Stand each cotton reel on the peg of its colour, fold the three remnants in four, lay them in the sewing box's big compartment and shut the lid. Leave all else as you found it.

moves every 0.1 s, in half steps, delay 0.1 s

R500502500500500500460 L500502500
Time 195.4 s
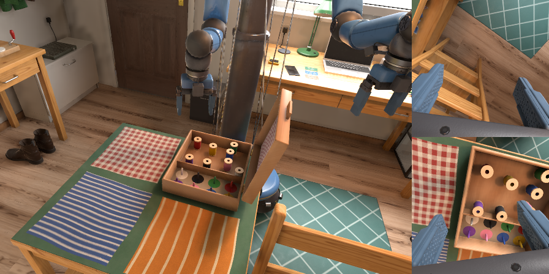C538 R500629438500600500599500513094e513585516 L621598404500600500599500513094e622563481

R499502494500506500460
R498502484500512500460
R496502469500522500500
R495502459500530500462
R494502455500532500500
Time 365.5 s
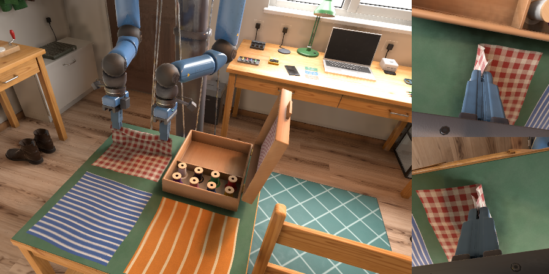C538 R429658449495599486527515595002e429602533 L474658436496599486473485405002e528602505

R510530530496500501500 L513530528494500501500
R510530530496500501500 L510530530494500501500
R512532530496500501500 L510530530496500503500
R510530530494500501500 L511530528496500503500
R510530530 L510530530496502501500
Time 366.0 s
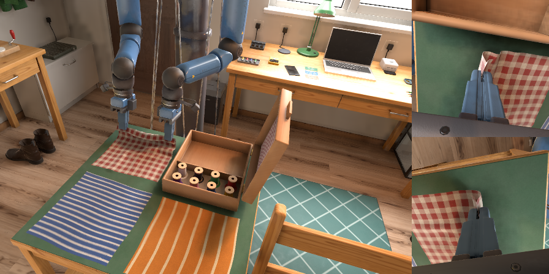C538 R432666459494598480527521594002e428602545 L477666446494598480474479406002e535602514

R510530530496500501500 L512530530496502501500
R510530530494500501500 L511528528496500501500
R509524523 L509524521496500501500
R508518517498500500500 L508520515
R505512507 L505512507
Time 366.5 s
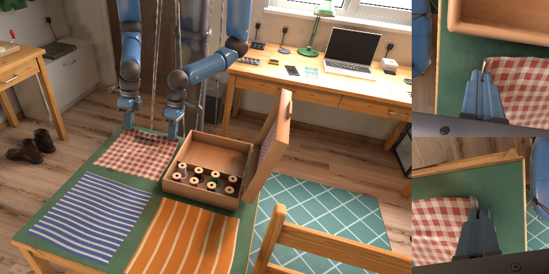C538 R434672467493597475526525593002e426601554 L479672454493597476473475407002e542601520

L502506500500500500500
R502504496
hold
hold
hold
R502504500
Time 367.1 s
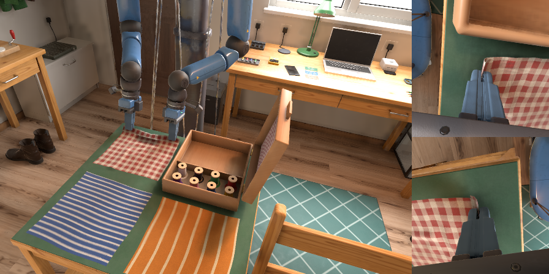C538 R434673468493597475527526593002e426601556 L479673455493597475473474407002e543601521

hold
hold
R502502498
hold
hold
R502504496500500500528 L502504496500500500528
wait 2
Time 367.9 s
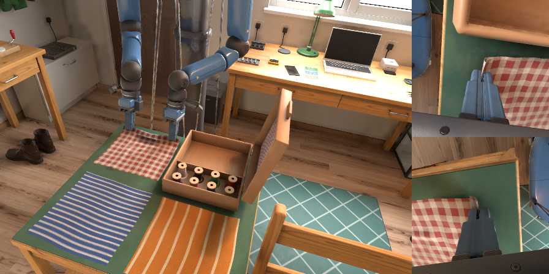C538 R434673468493597475527526593002e426601556 L479673455493597475473474407002e543601521

hold
hold
hold
hold
hold
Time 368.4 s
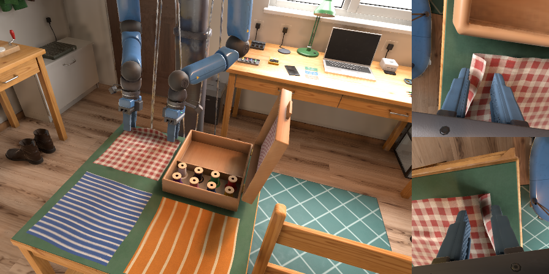C538 R434673468493597475527526593030e426601556 L479673455493597475473474407030e543601521

hold
hold
R503500506 L505500505
R506494517 L508494513
R509488523500500502500 L510488519
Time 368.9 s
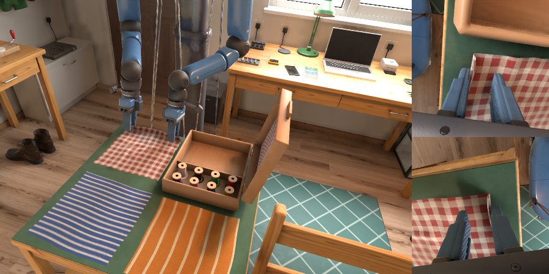C538 R434673469493597475527526593030e426601557 L479673456493597475473474407030e543601521

R511484526 L511482524
R509476521 L509476521
R506470513 L506472513
R505474509 L505474507
R505482505 L506482503
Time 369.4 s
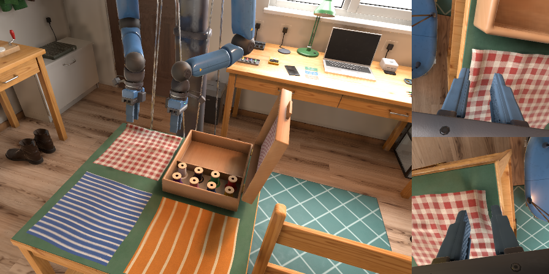C538 R436666475492596475526527593030e423599563 L481666462493597475473474407030e549600525

R504492501 L504492499
hold
hold
L502504496
hold
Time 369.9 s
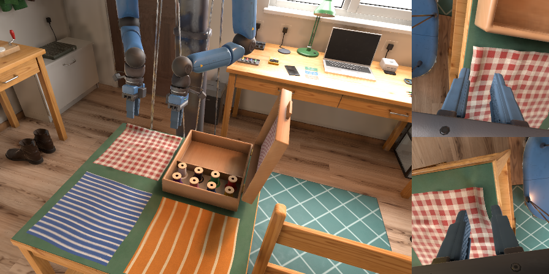C538 R436663476492596475526526593030e422599564 L482663463493597475473474407030e550599525

hold
hold
R502506484504500499530 L496506485504500499530
R500506470508500497500 L489508472508500499500
R500508456512500498500 L485508460512500498500
R501510448515500496500 L480510451515500496500
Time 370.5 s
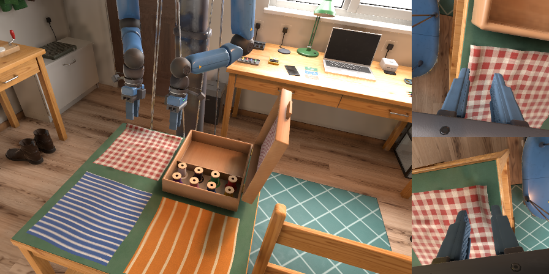C538 R437663474493597477527524593030e424600560 L481663462493597477473476407030e547600524

R499510445515500496500 L478510449515500496500
R499508445515500496500 L478508451515500496500
R499508445517500496500 L478508451515500496500
R499510445517500496500 L480508453515500494500
R499512447515500496500 L481512455515500496500
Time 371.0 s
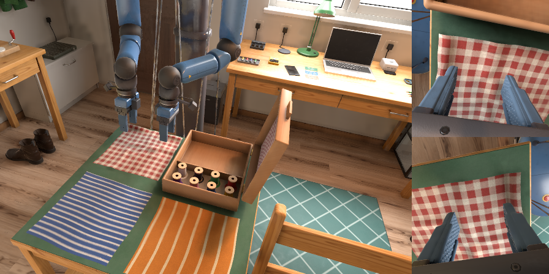C538 R436665459498600492527509596060e429602540 L474665448497600491473491404060e532602510

R500518452513500496500 L481520457512498498500
R499532462 L484532464508498497500
R498544469 L489542472
R499542480 L494542481
R500532486 L498532488
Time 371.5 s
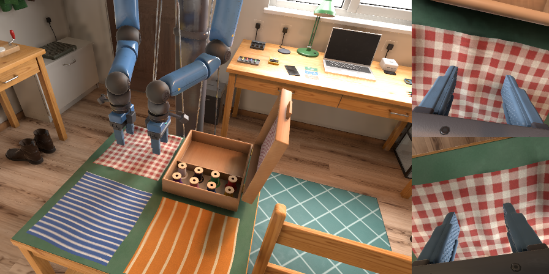C538 R435670449500600501527499596060e431600523 L470670439500600501473501404060e521600496

R501520490 L499518492
hold
hold
L502504496
hold
R502506496 L501508496
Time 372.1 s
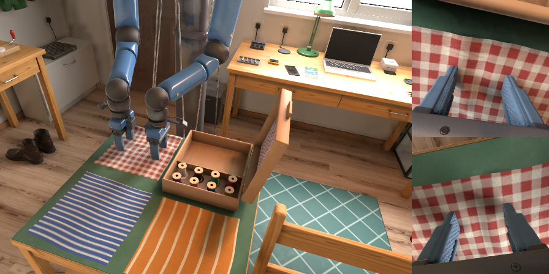C538 R435675447500600500527500596060e431600521 L469676437500600500474501404060e520600495

R501508496 L500510498
R501508496 L500512498
L502512496
R502506496 L502512496
hold
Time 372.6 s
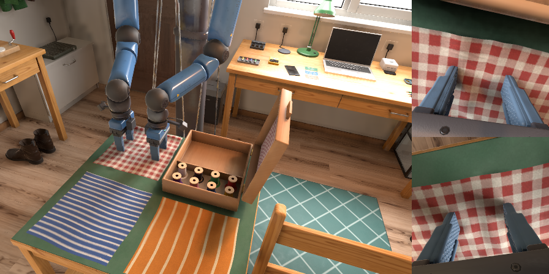C538 R435676447500600500527500596060e431600520 L469677437500600500473500404059e520600494

R501506496
hold
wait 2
R501506496502500500497 L502512496502500500497
hold
L502510496
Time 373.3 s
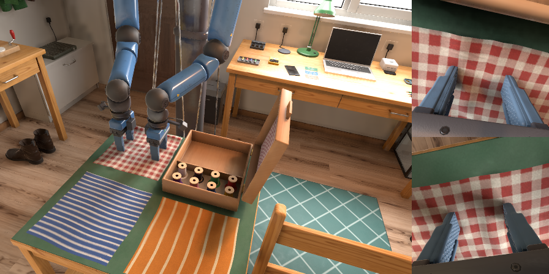C538 R435676447500600500527500596060e431600520 L469677437500600500474500404059e520600494

R501506494500500500497
L502510498500502500497
R502506496500500500497
R502506496 L502510498502500500497
R501508496500500500497
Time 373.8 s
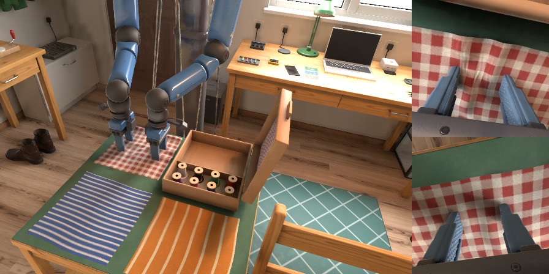C538 R435677447500600500527500596051e431600520 L469677437500600500473500404054e520600495

L502512498500500500497
R501508496502500500497
L502512498502500500497
R502510496500500500497
L502510496500500500497
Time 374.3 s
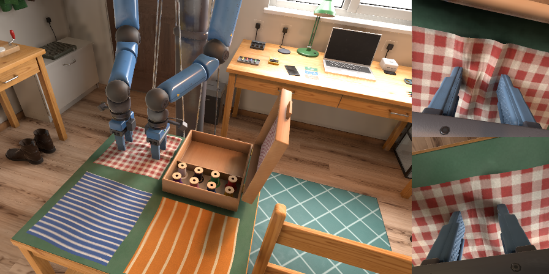C538 R435677447500600500527500596045e431600520 L469677437500600500473500404048e519599494

R502510498502500500497
L502512498502500500497
R501510496502500500497
L502510496500500500497
R500510498500500500497
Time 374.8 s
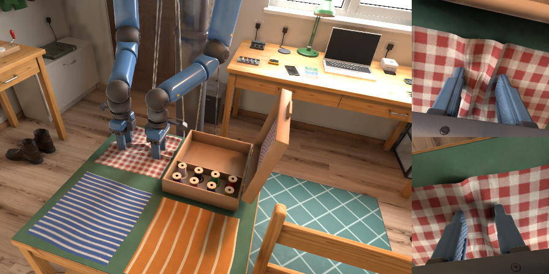C538 R435677447500600500527500596038e431600520 L469677437500600500473500404043e519600494

L502512498502500498497
R500510498502500500497
L502510498500500500497
R501510496502500500497
L502512498502500500497
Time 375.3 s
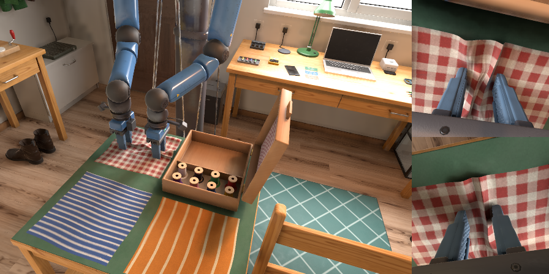C538 R435677447500600500527500596033e431600520 L469677437500600500473500404036e519600494

R502512498500500500497
L502512496500500500497
R500510498502498500497 L502510496
L502510496502500500497
R501510496502500500497
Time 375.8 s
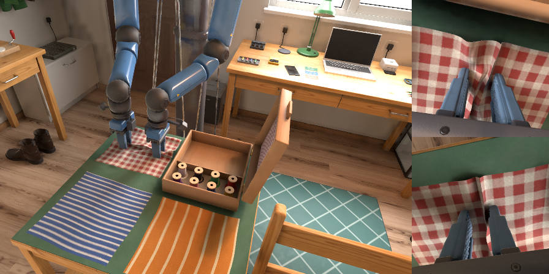C538 R435677447500600500527500596026e431600520 L468677437500600500473500404031e520600494

L502510496500500500497
R500512498500500500497
L504512499502500498497
R502510498502500500497
L502510498500500500497
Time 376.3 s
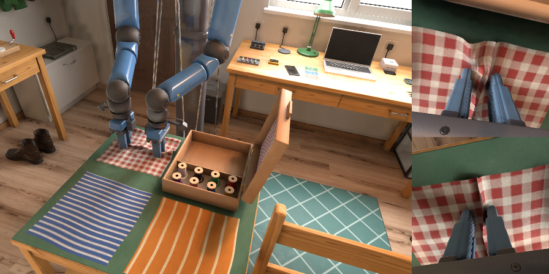C538 R435677446500600500527500596020e431600520 L469677437500600500473500404025e519599494

R501512496502500500497
L502510498502500500497
R500510498500500500497
L502510496500500500497
R501510496502500500497
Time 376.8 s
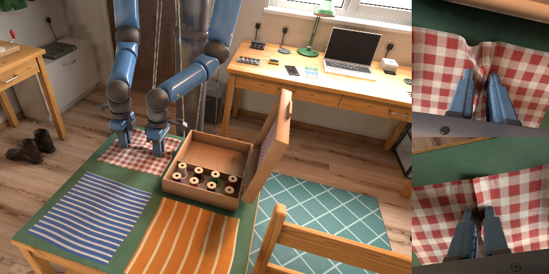C538 R435677447500600500527500596014e431600520 L469677437500600500473500404020e519600494

L502512496502500498497
R501510496500500500497
L502512496500500500497
R501510496502500500497 L502510498
L502510498502500500497
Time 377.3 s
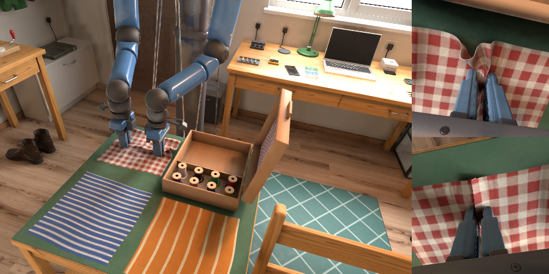C538 R435677447500600500527500596010e431600520 L469677437500600500473500404013e519599494

R501512496500500500497
L502512496500500500497
R501510496
L502510498502502500497
hold
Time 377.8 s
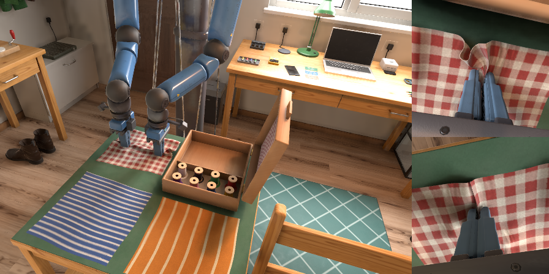C538 R435677447500600500527500596003e431600520 L469677437500600500473500404007e520600494

R501510496502500500506 L502512496
hold
hold
hold
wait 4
R501502496500500500504 L502502496500500498497
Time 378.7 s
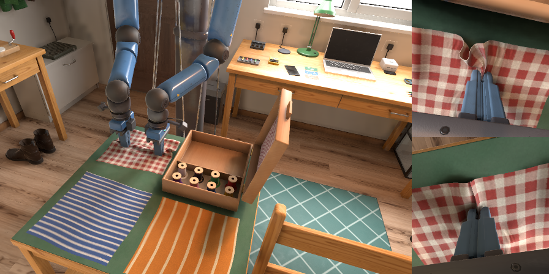C538 R435677447501600501527499596004e431600520 L469677437500600500473500404002e519600494

R501494494 L503494494
R499484492500500502504 L501482492
R499474492 L501474492500500500504
R501470492502500500504 L501470492
R499472492 L501470492
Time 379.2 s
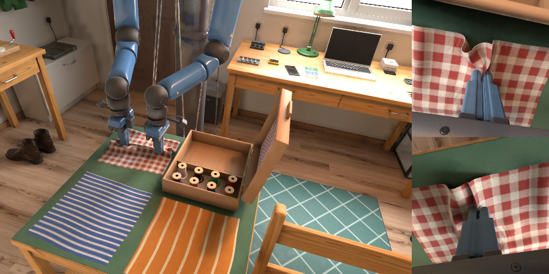C538 R435672446500600500527500596002e431600521 L468672436500600500473500404002e520600495

R499472490500500500500 L499472492
R499472490 L499472492
R499474492 L499472492
R499472492 L499472492
R499470490 L499472492
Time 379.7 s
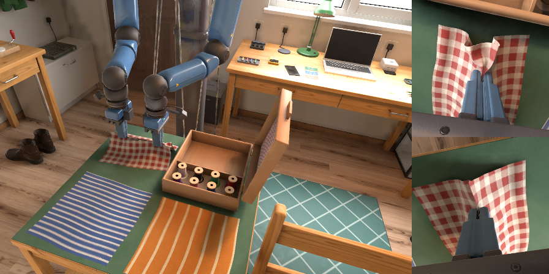C538 R434664444500600500527500596002e431600520 L468664435500600500473500404002e520600495

R499472490 L501472492
R499472490 L501470490
R499472490 L499472490
R499472492 L499472492
R499472492 L499472492
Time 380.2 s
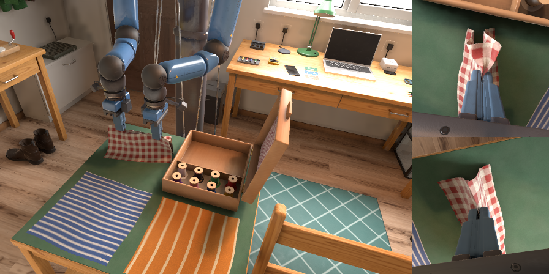C538 R434654443500600500527500596002e431599519 L468654433500600500473500404002e519599493

R501478492500502502500 L499476492
R501486494 L501484494
R501496494
L501502496
hold
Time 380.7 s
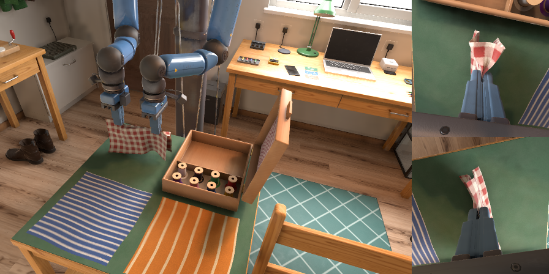C538 R434648442499600500528501596002e431599517 L468648432500600500473500404002e519599492

hold
hold
hold
hold
R501504496 L502504496
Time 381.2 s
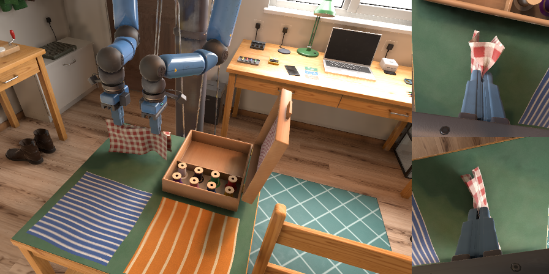C538 R434648442499600500528500596002e431599517 L467648432500600500473500404002e518599492

hold
hold
hold
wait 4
R504504499502510498500 L502504500502488500500
R508504503504522497500 L503502504504476501500
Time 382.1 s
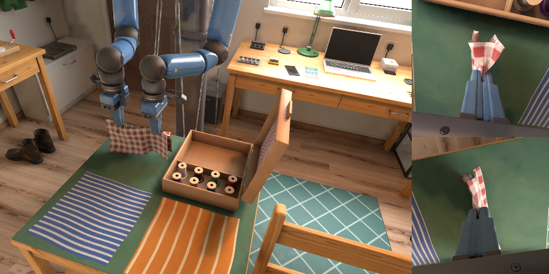C538 R433648442499600500528500596002e431599517 L468648432500600500473500404002e519599492

R508502503504528499500 L505502505504474501500
R508502503502528498500 L505502505504474501500
R510502503502526496500 L503502504504472501500
R509502505504526497500 L503502504504472501500
R507502505504526499500 L503502504506474501500
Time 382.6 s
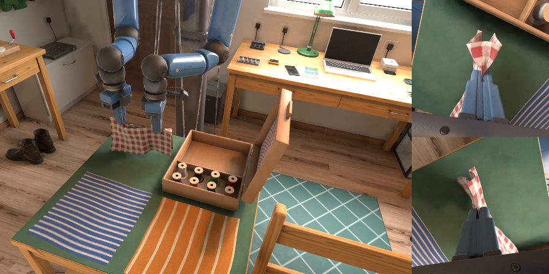C538 R435647443502600502550497587002e431599518 L468647435500600503497503400002e519599493

R510504503504526499500 L503502504506474501500
R510504503504526499500 L503502504504474499500
R510502503504528497500 L503504504504474501500
R512502502505528495500 L505504505506474503500
R516504502503526494500 L507504505508472503500
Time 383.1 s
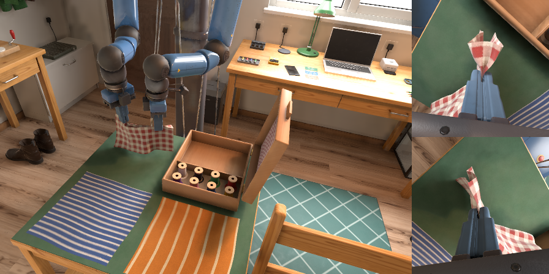C538 R437647445505600505568493573002e431599518 L469647437499600507520507402002e520599493

R518504502503526492500 L507504505508472503500
R518504500505526493500 L507504505508474503500
R516504500505526493500 L507504505507474505500
R516504500505528493500 L508504503507474505500
R518504500505528493500 L506502503508474503500
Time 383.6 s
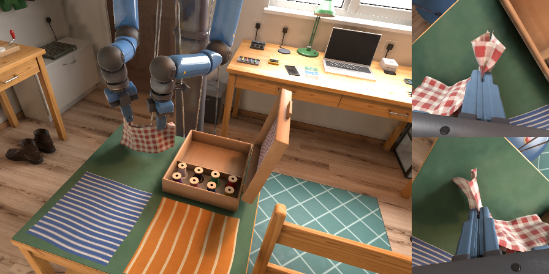C538 R442647447513599506585485550002e431599519 L471647439492599512547515413002e522600495

R518504500503526492500 L506502503508472503500
R518504500503526492500 L507504505507472505500
R518504500505526493500 L507504505507474505500
R520504501503524492500 L506504503507476505500
R522504499501524492500 L506504503505478507500
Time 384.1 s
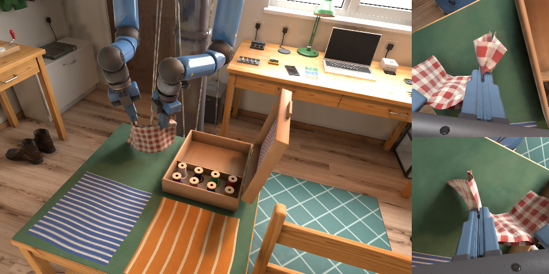C538 R446647448522597505594478526002e431600520 L472647441484597516567523429002e525601497

R523504497501524490500 L504504502505478507500
R525504497501522490500 L504504502505478507500
R523504497501522490500 L504504502505478509500
R523504497501522490500 L506504503507478509500
R525504497501522492500 L506504503507478507500
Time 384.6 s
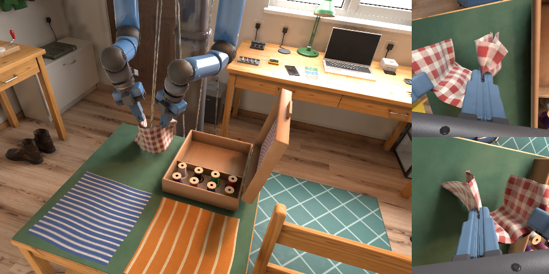C538 R452647448530595501595470506002e431600524 L473647443475596516578530444002e527601501

R525504495501520492500 L504504502505478507500
R525504495499516492500 L504504502503482506500
R527504497499512492500 L502504502503488506500
R527504495499510492500 L500504502503492506500
R527504493499508492500 L499504504503492508500
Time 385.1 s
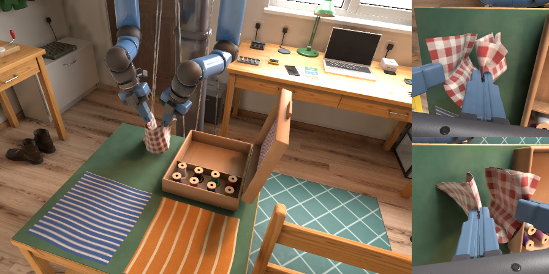C538 R458647448537593495592462489002e431601527 L474647444466593515584537462002e530602505

R527504495499508492500 L501504504503492508500
R525504495499508494500 L502504502503492506500
R517504496501506496500
R506504497 L500504498502498500500
hold
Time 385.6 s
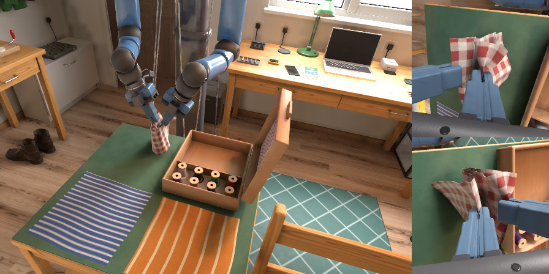C538 R465647448543590491588456482002e431601528 L473647446458590514584544469002e531602508

hold
hold
L502504496
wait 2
R501506496 L501506496
R494514497498500498500 L494514497
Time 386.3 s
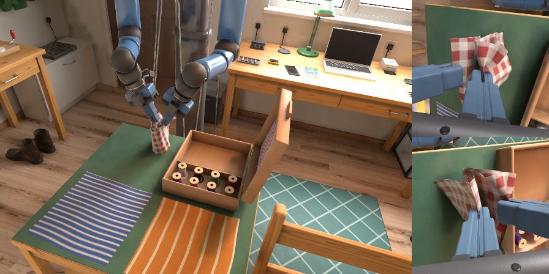C538 R465647448543590491588456482002e431601529 L473647446459590515585544470002e531602508

R488522500499500496500 L488522500499500496500
R486526502501500496500 L486524502
R486526502499500496500 L486524500499500496500
R486526502499500496500 L488526500499500496500
R486528502499500496500 L486526500499500496500
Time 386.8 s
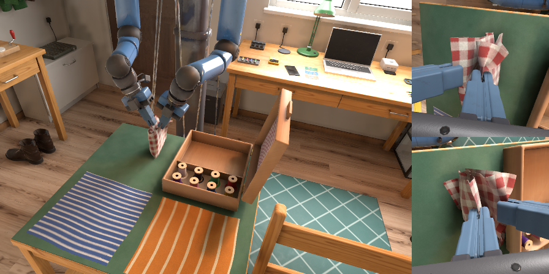C538 R462652449547588490586452483002e430602531 L470652447462591514586541469002e531602507

R484526502499500494500 L484524502499500494500
R479524503499500492500 L480520501497500492500
R477524503497500492500 L477520503497500490500
R477524503497500492500 L477520503499500490500
R479524503497500490500 L479520503497500492500
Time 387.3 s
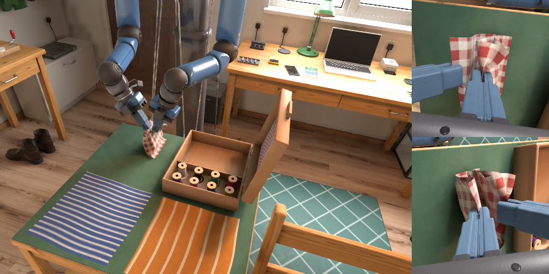C538 R456658451553584488583446484002e429602534 L464657449469594512589533468002e529602506

R479524503497500490500 L479520503497500492500
R479524503499500492500 L479520503497500492500
R479524503499500492500 L479520503497500490500
R477522503497500492500 L479520503499500490500
R477522503497502492500 L477518503499500492500
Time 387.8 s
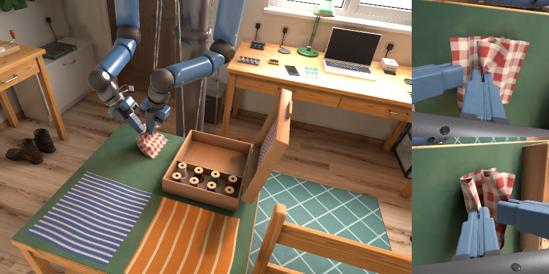C538 R450663453560578486577438485002e428602535 L458662451478597509591524468002e526601503

R479520503499502492500 L477516503497500492500
R479518503499500492500 L479516503497500492500
R477518503497500492500 L477514503497500492500
R477518503497500492500 L477512505499500492500
R479516503499500492500 L477512503499500492500
